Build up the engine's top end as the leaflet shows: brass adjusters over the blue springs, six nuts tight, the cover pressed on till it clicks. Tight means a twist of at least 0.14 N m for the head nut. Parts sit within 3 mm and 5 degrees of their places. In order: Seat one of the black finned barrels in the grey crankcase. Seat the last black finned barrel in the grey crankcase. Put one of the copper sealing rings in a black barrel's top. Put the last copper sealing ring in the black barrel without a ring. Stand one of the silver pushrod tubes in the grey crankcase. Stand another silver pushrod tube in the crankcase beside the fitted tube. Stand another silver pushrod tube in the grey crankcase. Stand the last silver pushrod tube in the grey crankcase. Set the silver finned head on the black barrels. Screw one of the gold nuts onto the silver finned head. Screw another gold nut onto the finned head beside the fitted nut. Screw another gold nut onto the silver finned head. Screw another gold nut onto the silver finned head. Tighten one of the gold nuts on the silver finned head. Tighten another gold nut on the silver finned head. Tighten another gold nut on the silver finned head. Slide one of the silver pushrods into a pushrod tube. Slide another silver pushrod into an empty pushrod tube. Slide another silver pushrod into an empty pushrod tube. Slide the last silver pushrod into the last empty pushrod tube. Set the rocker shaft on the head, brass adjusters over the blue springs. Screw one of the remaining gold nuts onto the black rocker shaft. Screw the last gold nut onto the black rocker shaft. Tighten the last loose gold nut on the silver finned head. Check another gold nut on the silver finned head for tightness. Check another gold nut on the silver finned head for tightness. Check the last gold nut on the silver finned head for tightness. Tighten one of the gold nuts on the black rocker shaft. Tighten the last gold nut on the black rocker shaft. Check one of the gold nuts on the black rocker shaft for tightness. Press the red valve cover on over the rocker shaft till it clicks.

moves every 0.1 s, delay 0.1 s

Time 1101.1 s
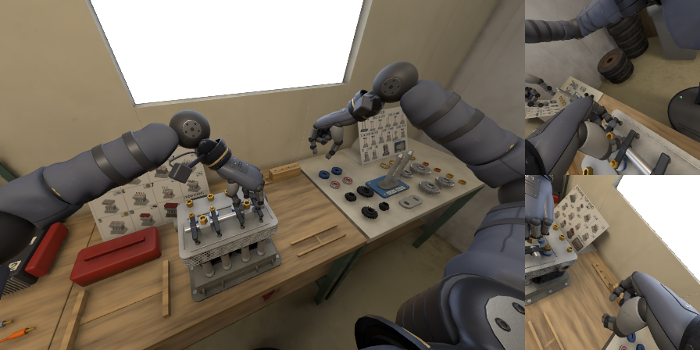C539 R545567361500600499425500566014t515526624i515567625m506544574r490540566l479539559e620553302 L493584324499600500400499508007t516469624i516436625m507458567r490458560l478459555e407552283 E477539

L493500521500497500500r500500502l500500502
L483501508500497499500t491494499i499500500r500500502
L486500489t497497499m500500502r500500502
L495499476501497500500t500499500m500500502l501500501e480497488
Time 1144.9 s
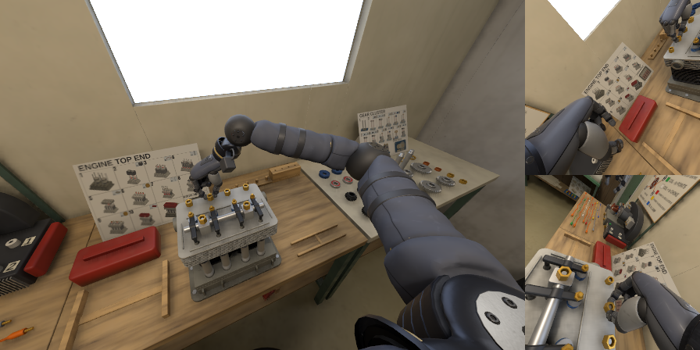C539 R463592341500600499400500499002t510536623i517560626m507545562r490543556l478542551e564560337 L376567289500600500497500400015t514474625i515433626m506456574r490460566l479461560e368549192 E477539

Rt512531485i505466482
Rt504512497i501487496
Rt500499500i500501500
Rt500499500i499502500
Rt500498499i499503499
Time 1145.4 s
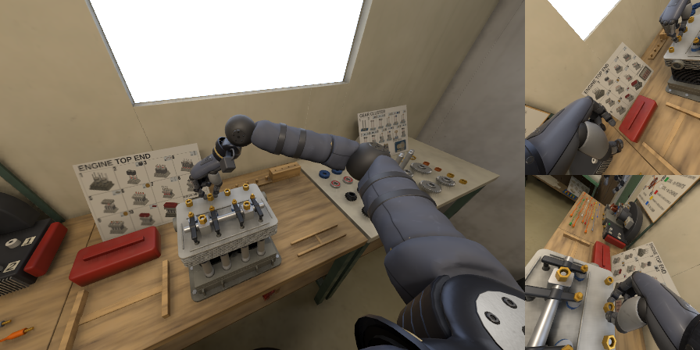C539 R463592341500600499400500499004t510534624i517560626m507545562r490543556l478542551e565560337 L376567289500600500497500400015t514474625i515433626m506456574r490460566l479461560e368549192 E477539

Rt500497499i500503499
Rt503492500i500507499m500499505r500498503l500499504
Rt504493501i499507500m500498507r500497504l500499503
Rt504496501i499503500m500498507r500498506l501498506
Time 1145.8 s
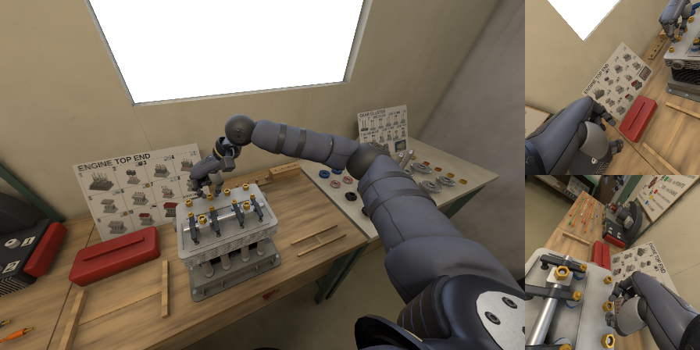C539 R463592342500600500400500499011t510529623i517566625m507545564r490542557l478541552e564559337 L376567289500600500497500400015t514474625i515433626m506456574r490460566l479461560e368549191 E477539

Rm500500506l500500503
Ri499498500m500500505l500500503
Rm500500502r500500502
Rt501500500m499500502r500500502
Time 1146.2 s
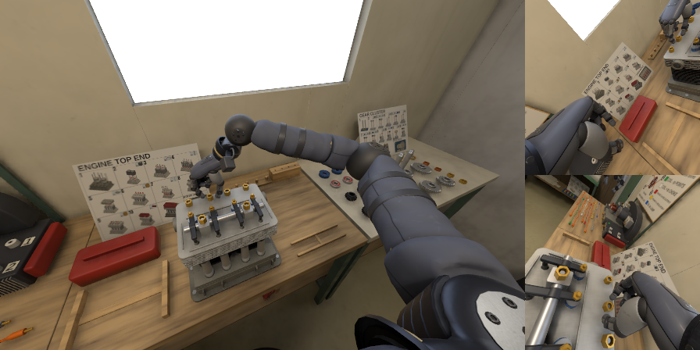C539 R463592342500600500400500499016t514525624i515569625m507543573r490540563l478540557e564559337 L376567289500600500497500400015t514474625i515433626m506456574r490460566l479461560e368549191 E477539

Rr500500502l501500501
Rr500500502
hold
Rl500499501
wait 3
R501500501
hold
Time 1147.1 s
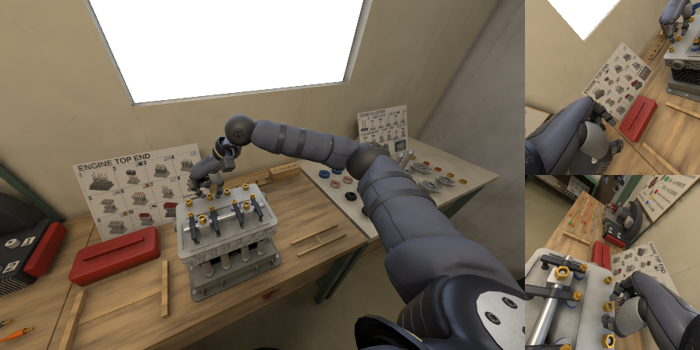C539 R463592342500600500400500499015t515525624i515569625m506543574r490540566l478539559e564559337 L376567289500600500497500400015t514474625i515433626m506456574r490460566l479461560e368549191 E477539

hold
hold
R498490499500498500500
R496482498500495500500
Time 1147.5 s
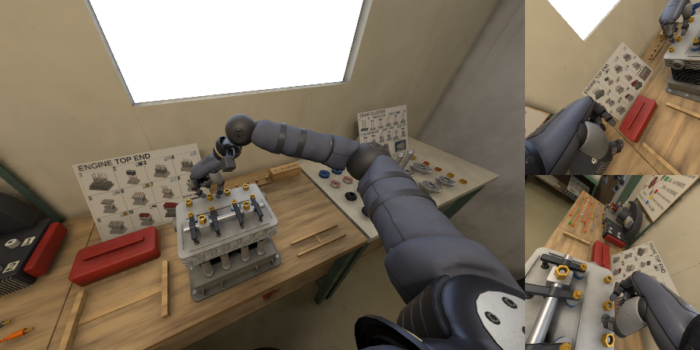C539 R463592342500600500400500499015t515525624i515569625m506543574r490540566l478539559e565559337 L376567289500600500497500400015t514474625i515433626m506456574r490460566l479461560e368549191 E477539

R492485496500490500500e488491502
R488494494500484500500
R486498494500481500500
R485499494500481500500
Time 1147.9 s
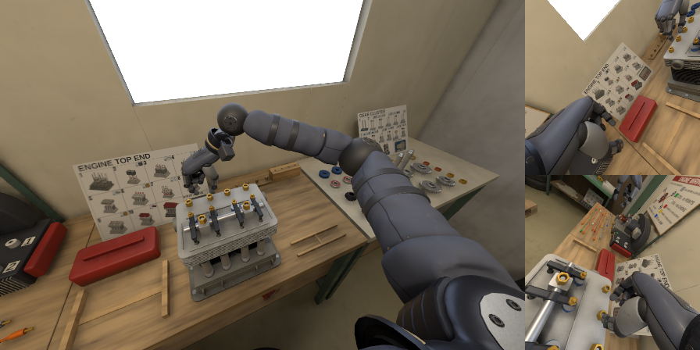C539 R459586340500600500402500481015t515525624i515569625m506543574r490540566l478539559e559557338 L376567289500600500497500400015t514474625i515433626m506456574r490460566l479461560e368549192 E477539

R485500494500481500500
R485500493500481500500t500499500i500501500
R486502493500481500500
R487505494500482500500
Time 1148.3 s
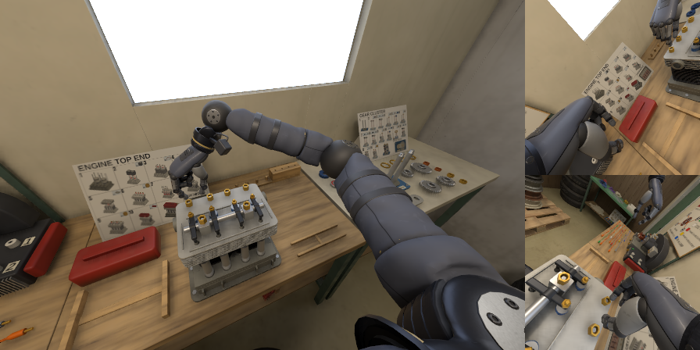C539 R452586337500600500411500454016t515525624i515569625m506543574r490540566l478539559e549558338 L376567289500600500497500400015t514474625i515433626m506456574r490460566l479461560e368549191 E477539

R490512496500487500500i500499500
R495517498500493500500i500499500
R499512499
hold
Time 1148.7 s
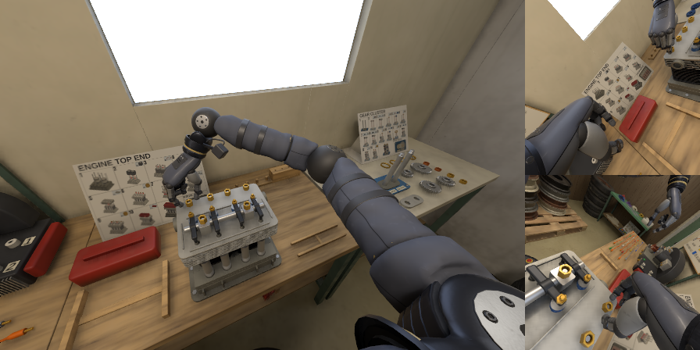C539 R449592336501600500420500440016t515525624i515569625m506543574r490540566l478539559e541561337 L376567289500600500497500400015t514474625i515433626m506456574r490460566l479461560e368549191 E477539

hold
hold
R500500500
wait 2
R501500500500506500500t500502500i500498500
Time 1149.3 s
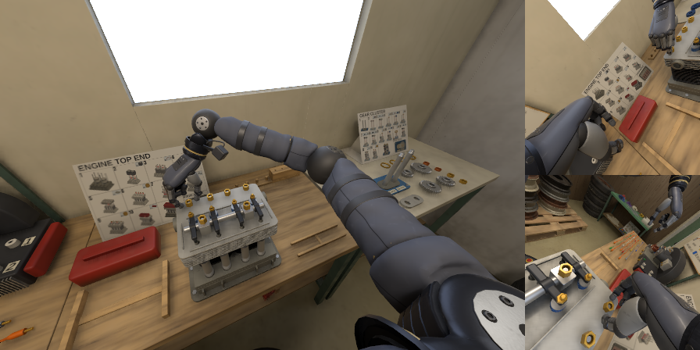C539 R449592336500600500420500440016t515525624i515569625m506543574r490540566l478539559e541562337 L376567289500600500497500400015t514474625i515433626m506456574r490460566l479461560e368549191 E477539

R501500500501512500500t501508499i501492499m500500498r500500498l501500499e511495502
R501500500501515500500t500503500i500497500m500501500r500501500l501500500
R501499500500514501500t500498500i500501500m500500501r500500501
R500499500500509501500m500500501r500500501l500500501
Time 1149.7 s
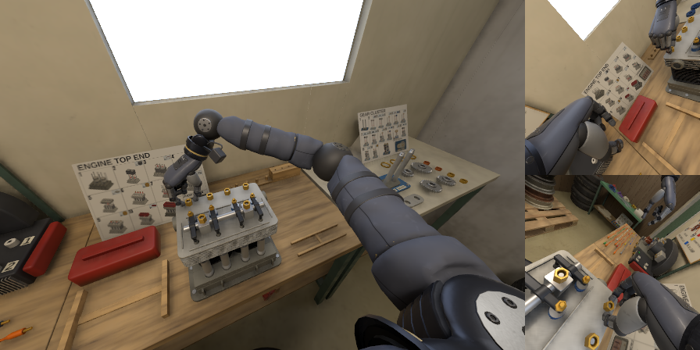C539 R449591336501600501414501449010t515529624i516565625m506543573r490540565l479539559e544560338 L376566289500600500497500400015t514474625i515433626m506456574r490460566l479461560e368549192 E477539

R500500500
Ri499501500
Rt500503500i499497500
hold
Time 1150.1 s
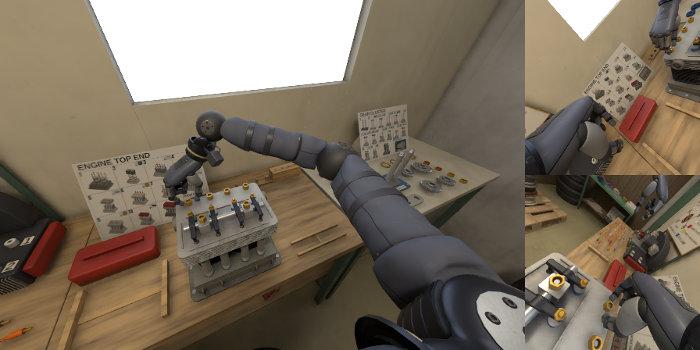C539 R449591336500600500409500459015t515526624i516567625m506543574r490540566l479539560e546560338 L376566289500600500497500400015t514474625i515433626m506456574r490460566l479461560e368549192 E477539

Rt500504500i500496500
Ri501496500
Rt500503500i501496500
Ri499500500
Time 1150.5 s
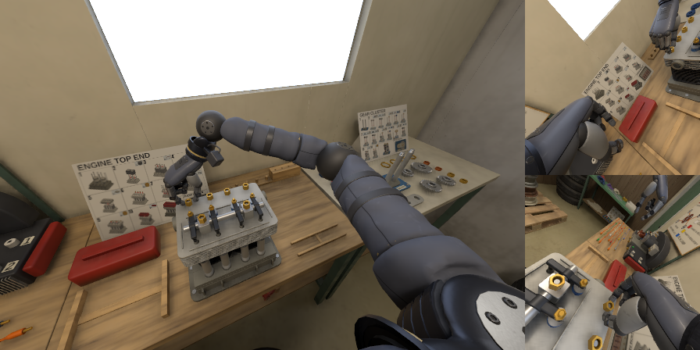C539 R449591336500600500409500459009t515530624i515564625m506543574r490540566l479539560e546560338 L376566289500600500497500400015t514474625i515433626m506456574r490460566l479461560e368549192 E477539

Rt500503501i500501500
Rt500503501i500501500
Rt500504500
Rt500506500
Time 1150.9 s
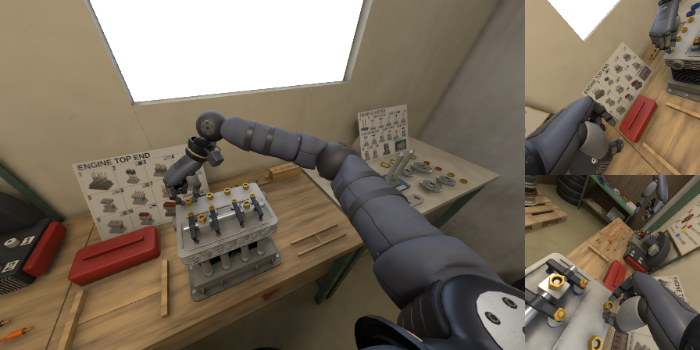C539 R449591336500600500409500459006t515533625i516564626m506543574r490540566l479539560e546560338 L376566289500600500497500400015t514474625i515433626m506456574r490460566l479461560e368549192 E477539

Rt500502499i500498499
Rt501517494i502482494m500500498r500500498l500500498
Rt504532484i506467485m500500497r500500497
Rt506542475i509459476m500500497r500500497l501500497
Rm500500497r500500497
Rm500500497r500500497l501501497
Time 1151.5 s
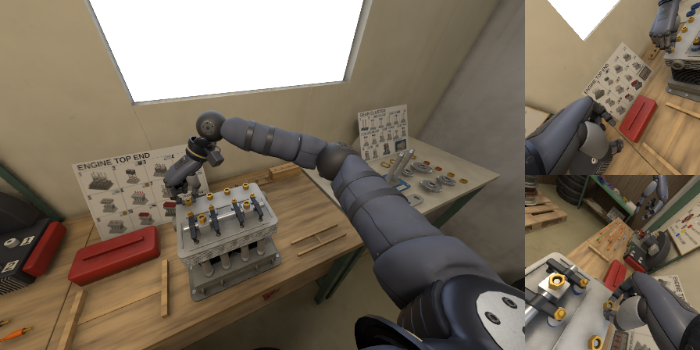C539 R449591336500600500409500459001t516537624i515562625m506544571r490540563l479539557e546560338 L376566289500600500497500400015t514474625i515433626m506456574r490460566l479461560e368549192 E477539

Rt505540476m500500497r500500497
Rm500500497r500500497l500500498
Rm500500497r500501497l500500498
hold
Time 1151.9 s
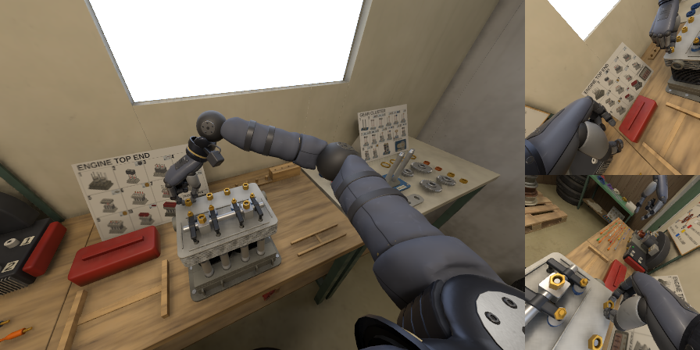C539 R449591336500600500409500459001t516537624i515562625m506544567r490540559l479540554e546560338 L375566289500600500497500400015t514474625i515433626m506456574r490460566l479461560e368549192 E477539

Rm500500497r500501498l500501498
R500499499500501500500
R500499500500506500500
R500499500500512500500m500501498r499501499l500501499
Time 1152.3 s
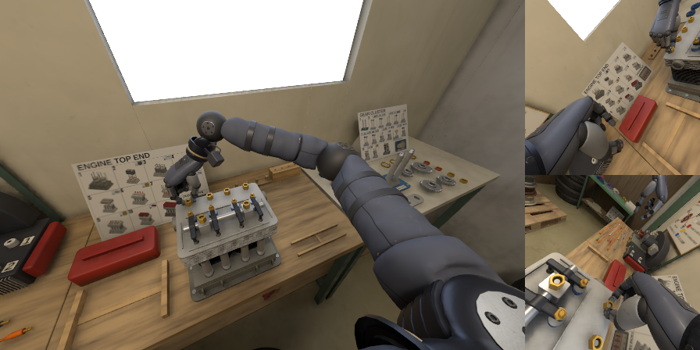C539 R449591336500600500408500461001t516537624i515562625m506544564r490541557l479541552e547560338 L376566289500600500497500400015t514474625i515433626m506456574r490460566l479461560e368549192 E477539

R500499500500515500500
R499499500500515500500
R499499500500515500500r500502499
R499499501500515500500
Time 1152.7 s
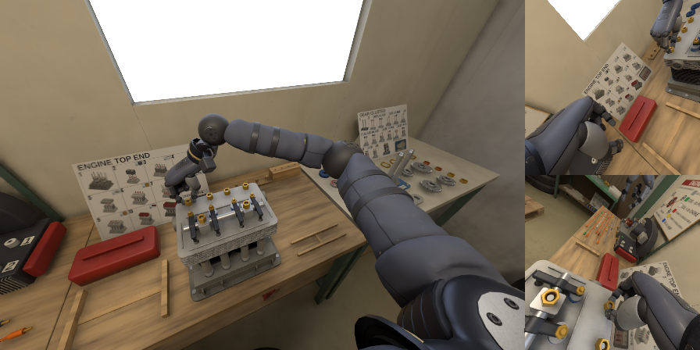C539 R449591336500600500402500481001t513537624i516562625m506545563r490542556l478542551e549559338 L375566289500600500497500400015t514474625i515433626m506456574r490460566l479461560e368549192 E477539

R499499501500515500500
R499499502501515500500
R499499502501510500500t512540476
hold
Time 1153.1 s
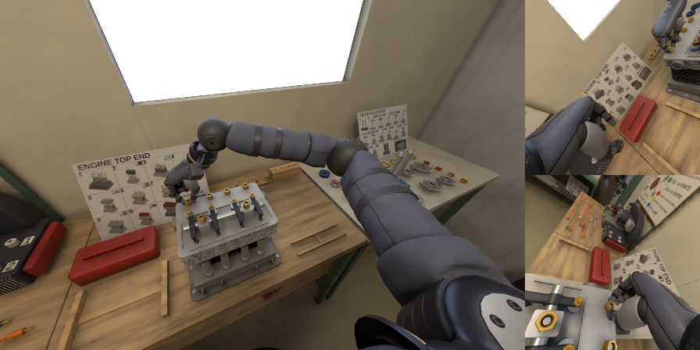C539 R449591335500600500400500502001t509537623i517561625m506545563r490543556l478542551e552557338 L375566289500600500497500400015t514474625i515433626m506456574r490460566l479461560e368549192 E477539

hold
R500500501500500500500t515541476
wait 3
R500500500
Rt516541475i508462477
hold
hold
Rt517540476i507463479
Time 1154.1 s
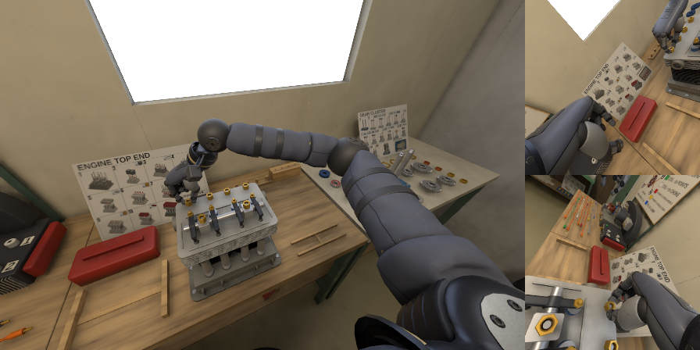C539 R449591335500600500400500503001t510537623i517561625m506545563r490543556l478542551e552557338 L376566289500600500497500400015t514474625i515433626m506456574r490460566l479461560e368549192 E477539

Rt509521492i503481493
Rt499500500i499500500
Rt499498500i499502500
Rt500498500i499503500
Rt501497500i500503500
Rt503490500i500507500m500499503r500498502l500499501
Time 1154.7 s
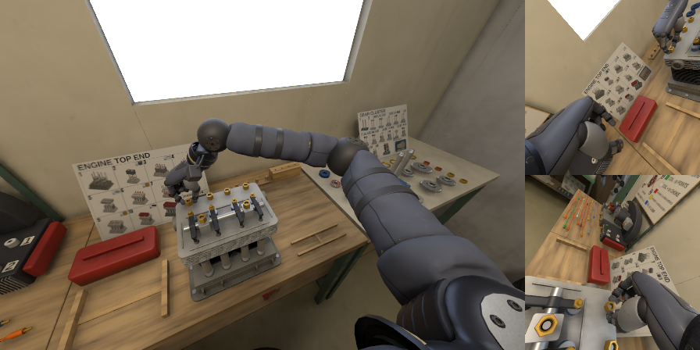C539 R449591335500600500400500503006t509534624i516564625m506545563r490543556l478542551e552557338 L376566289500600500497500400015t514474625i515433626m506456574r490460566l479461560e368549192 E477539

Rt504491500i499506500m500499506r500499504l500499503
Rt504494500i499502500m500500507r500498507
Ri499498500m500500506l501499505
Rt502500500i500498500m500500502r500500503
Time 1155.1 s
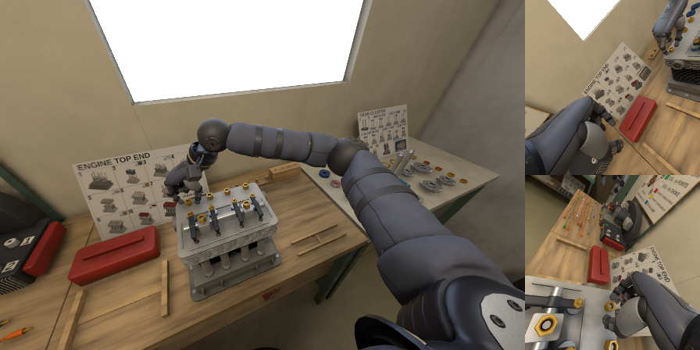C539 R449591335500600500400500503017t513525624i515570625m506544569r490541561l478540554e552557338 L376566289500600500497500400015t514474625i515433626m506456574r490460566l479461560e368549192 E477539

Rm500500502r500500502l500500503
Rm500500502r500500502l500500502
hold
Rm500500502r500500501
Rm500500502r500499501l501500501
hold
Rl500499501
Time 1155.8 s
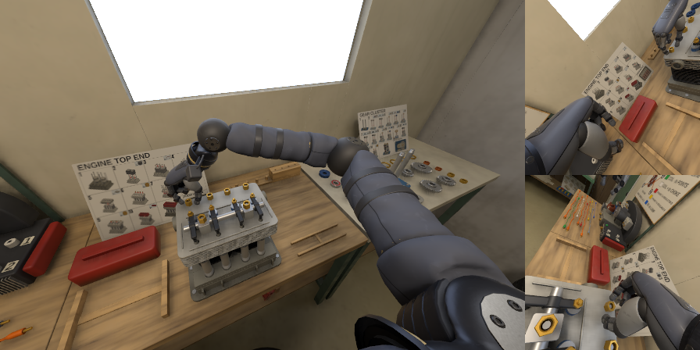C539 R449591335500600500400500503016t515525624i515569625m506543573r490541565l478540559e552557338 L376566289500600500497500400015t514474625i515433626m506456574r490460566l479461560e368549192 E477539

R500493500
R501482501500499500500
R505476497500494500500
R510478489500488500500
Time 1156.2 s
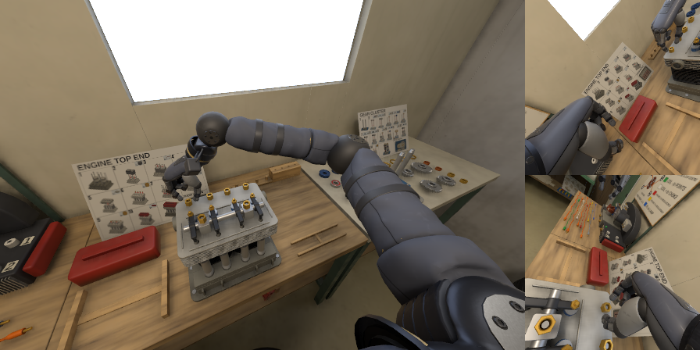C539 R450587335500600500400500501016t515525624i515568625m506543574r490540566l478539560e552555338 L376566289500600500497500400015t514474625i515433626m506456574r490460566l479461560e368549192 E477539

R514483484500484500500
R515487483500482500500t501499501i500501501
R516490483500482500500t501503500i500497500
R515493482500482499500t501500500i499499500
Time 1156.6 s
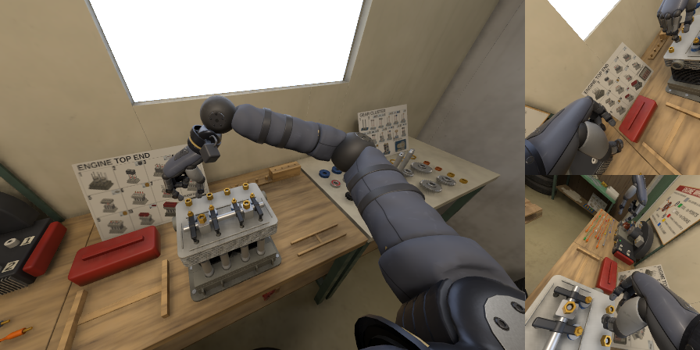C539 R455580329499600501403500477017t515525624i515569626m506543574r490540566l478539560e554554338 L376566289500600500497500400015t514474625i515433626m506456574r490460566l479461560e368549192 E477539

R515495481500482499500
R515496482499482500500t500499500i500501500e504501501
R515499483499483500500i500501500
R515502483500483500500
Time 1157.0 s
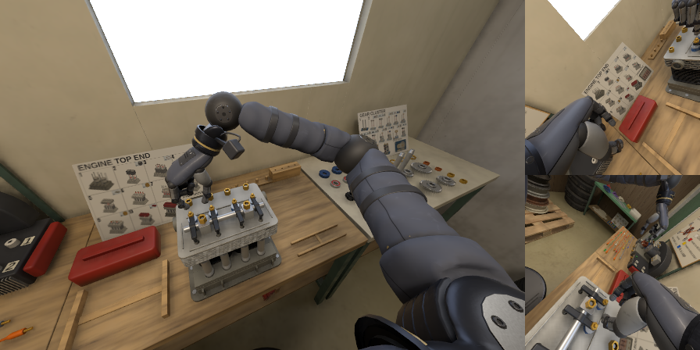C539 R462578321499600500412500452016t516525624i515568625m506543574r490540566l478539560e556555338 L376567289500600500497500400015t514474625i515433626m506456574r490460566l479461560e368549192 E477539

R512509487500488499500
R505515493500494499500
R501515498
hold
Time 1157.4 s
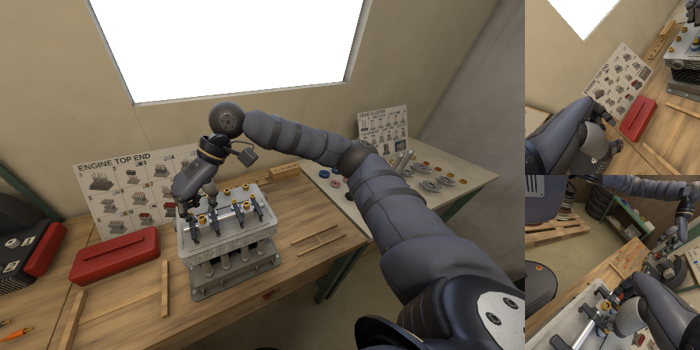C539 R466583316500600501420500440016t515525624i515569625m506544574r490540566l478539560e558558338 L375567289500600500497500400015t514474625i515433626m506456574r490460566l479461560e368549192 E477539

hold
hold
hold
R500500499500504500500i500499500
R500500498499509500500t500499500
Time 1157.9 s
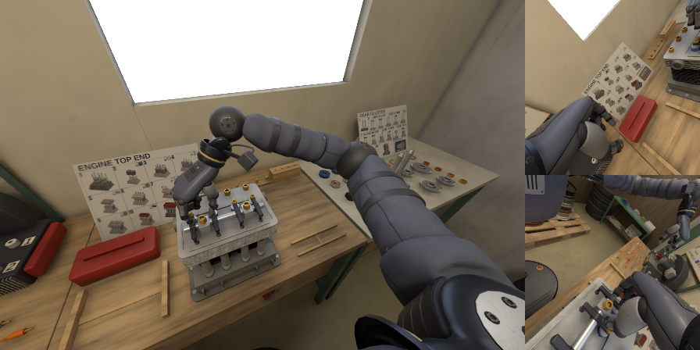C539 R466584316500600500420501440016t515525624i515569625m506544574r490540566l478539560e558559338 L376567289500600500497500400015t514474625i515433626m506456574r490460566l479461560e368549192 E477539

R501500498499511501500t500504500i501495499m500500499l501500499
R501500499500511501500t500501500i499500500m499500500l501500500
Ri500501500
R500500499500502500500m500500501
